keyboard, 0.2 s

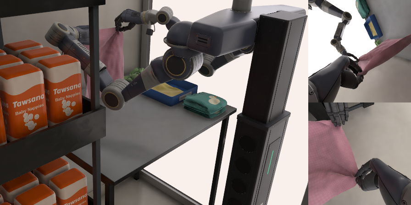R -139 417 1638, -51 70 50, -84 -53 -11, 0, tips 16 44 122, 22 56 126, 4 54 124, -13 51 122, -28 53 109. L -281 418 1436, -31 25 92, -95 -8 -30, 0, tips 16 -44 122, 21 -57 125, 4 -58 125, -13 -53 122, -28 -55 110. Base. Camera 1560, 2 44 90, 100 -6 0

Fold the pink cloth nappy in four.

R> d10 f11 s6 k1 l1 L> d8 f10 s5 k2 l1
